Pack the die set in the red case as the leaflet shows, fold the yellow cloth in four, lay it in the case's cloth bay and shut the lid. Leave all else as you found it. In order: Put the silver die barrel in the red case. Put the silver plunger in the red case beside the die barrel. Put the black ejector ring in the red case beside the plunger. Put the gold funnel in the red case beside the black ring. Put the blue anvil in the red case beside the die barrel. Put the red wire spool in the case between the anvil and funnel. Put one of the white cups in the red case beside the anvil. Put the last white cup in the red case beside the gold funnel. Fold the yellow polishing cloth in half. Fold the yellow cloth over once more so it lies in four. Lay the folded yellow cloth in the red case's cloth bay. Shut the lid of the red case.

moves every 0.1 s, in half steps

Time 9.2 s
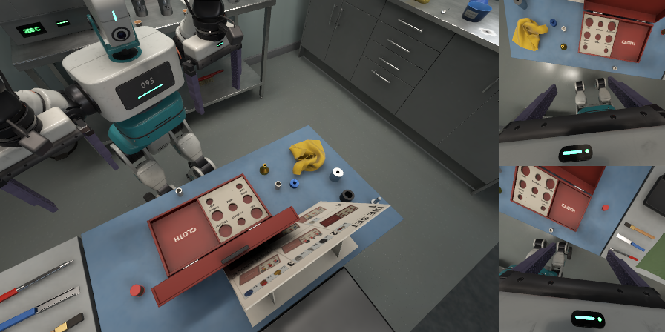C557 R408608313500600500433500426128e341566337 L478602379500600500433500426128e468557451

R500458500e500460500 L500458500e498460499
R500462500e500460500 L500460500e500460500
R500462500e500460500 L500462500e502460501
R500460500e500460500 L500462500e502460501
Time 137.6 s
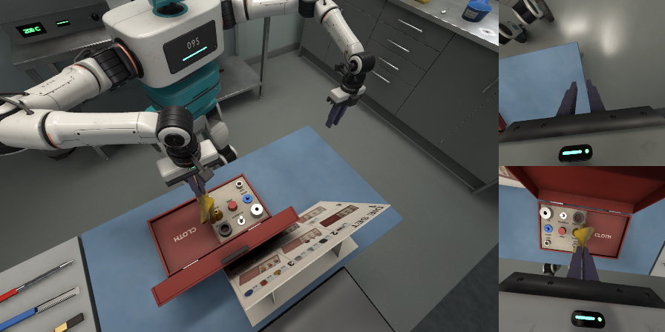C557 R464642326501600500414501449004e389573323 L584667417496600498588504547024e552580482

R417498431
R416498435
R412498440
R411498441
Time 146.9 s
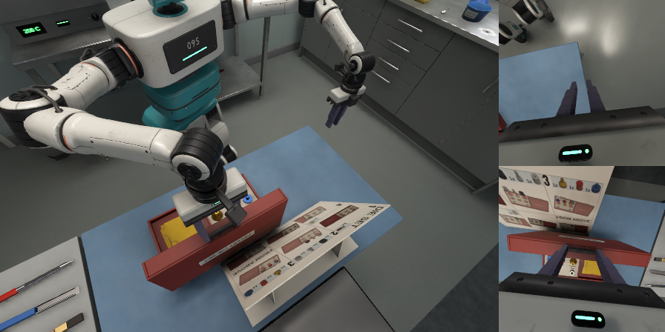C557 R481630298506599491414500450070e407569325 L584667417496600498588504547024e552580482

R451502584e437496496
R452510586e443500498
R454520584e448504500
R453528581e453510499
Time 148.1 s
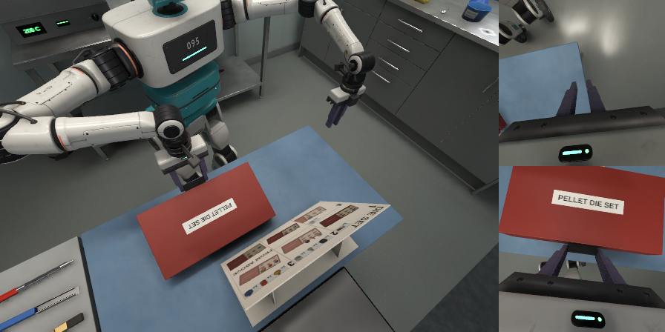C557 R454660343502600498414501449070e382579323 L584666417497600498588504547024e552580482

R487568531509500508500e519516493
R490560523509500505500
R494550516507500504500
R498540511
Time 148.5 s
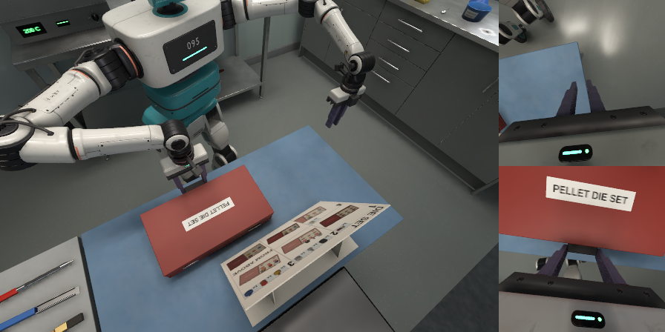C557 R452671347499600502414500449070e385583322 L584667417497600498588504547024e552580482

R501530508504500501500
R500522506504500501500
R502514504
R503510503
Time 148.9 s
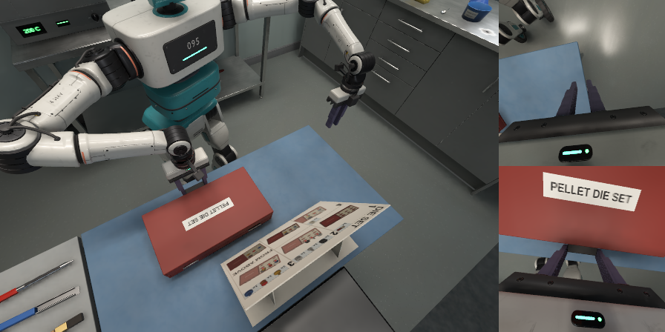C557 R451677349498600503414500449070e386585321 L584667417497600498588504547024e552580482

R503508503
R503508503
R503508503502500501500
R503506503
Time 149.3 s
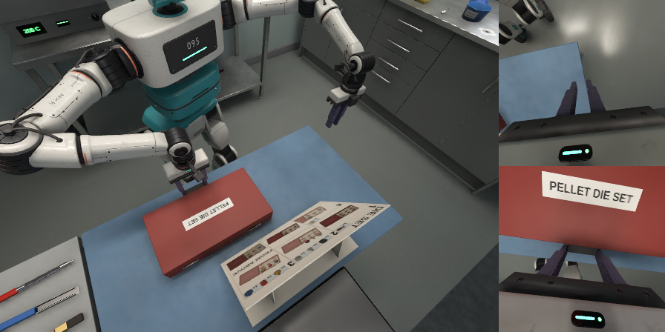C557 R451679349498600503414500449070e387585321 L584666417497600498588504547024e552580482

R503504503
hold
hold
R500500500500500500500
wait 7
R500500500500500500520
hold
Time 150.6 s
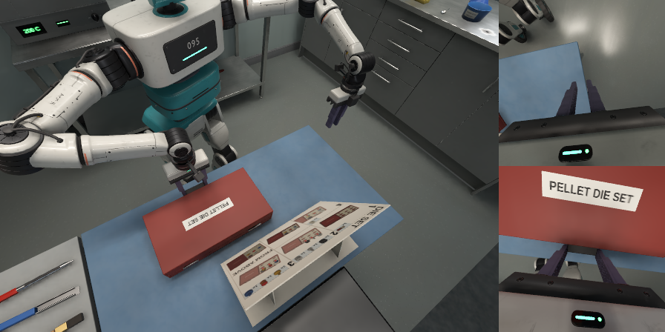C557 R451679349498600503414500449070e387585321 L584667417497600498588504547024e552580482

hold
hold
hold
hold
hold
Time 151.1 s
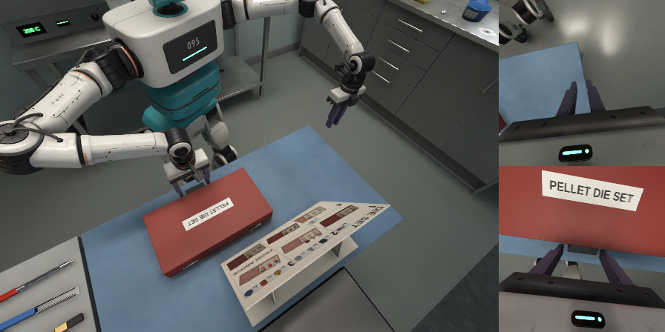C557 R451679349498600504414500449090e387585321 L584667417497600498588504547024e552580482

hold
R500496500
R500484503502500501500
R498466506
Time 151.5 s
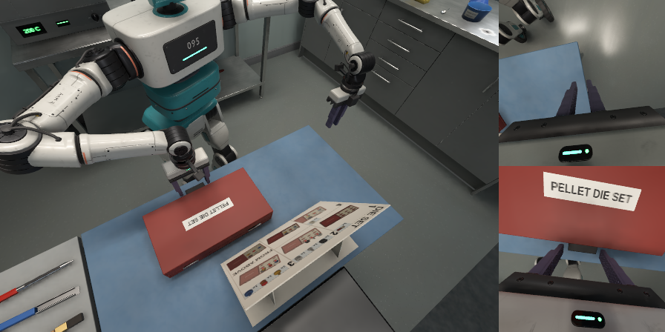C557 R451676349498600504414500449090e386585321 L584667417497600498588504547024e552580482

R489446506
R480430504
R466426500
R454424495
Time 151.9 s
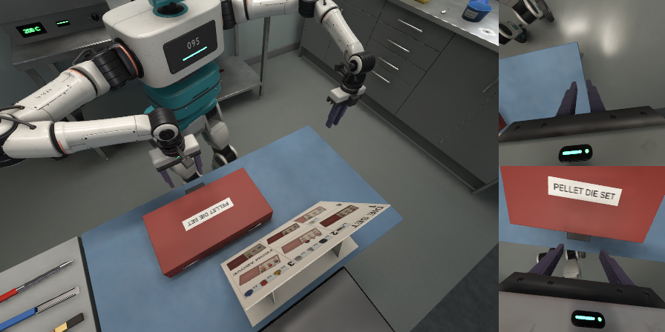C557 R445661350498600504414500449090e378582323 L584667417496600498588504547024e552580482

R448426490
R448432490
R461448493
R474466496
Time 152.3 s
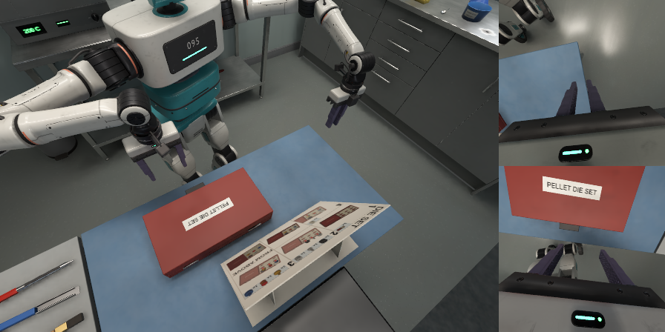C557 R436649348498600504414501449090e364584328 L584667417497600498588504547024e552580482

R487484497
hold
hold
hold
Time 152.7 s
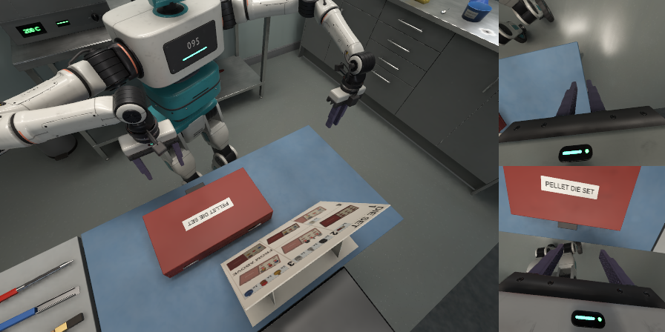C557 R435647348498600504414500449090e363585329 L584667417497600498588504547024e552580482

hold
hold
hold
hold
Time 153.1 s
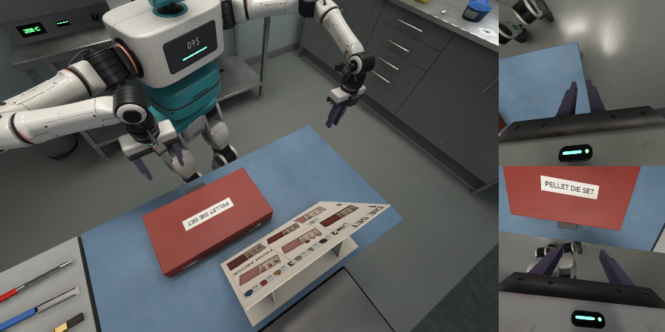C557 R435647348497600504414500449090e363585329 L584667417497600498588504547024e552580482

hold
hold
hold
hold
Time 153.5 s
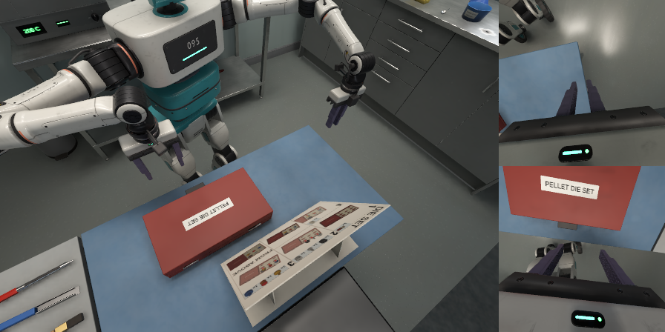C557 R435647348497600504414500449090e363585329 L584667417497600498588504547024e552580482

done
